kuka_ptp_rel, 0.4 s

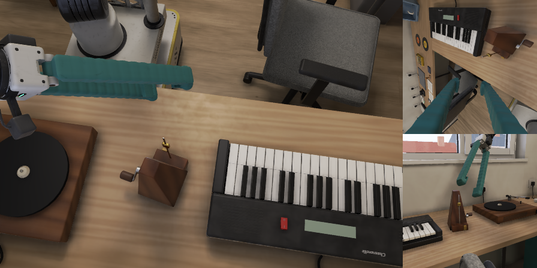R joints -17 8 100 40 91 -2, 502 408 255, -43 54 -72, 6 -78 -62, 78. Torso joints 101. Camera 805 534 827, -34 -5 -94, -15 99 0

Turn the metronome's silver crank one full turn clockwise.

PTP_REL {A1 -0.18, A2 -4.21, A3 -0.54, A4 -13.58, A5 -7.58, A6 -22.31}
GRIP(49.5)
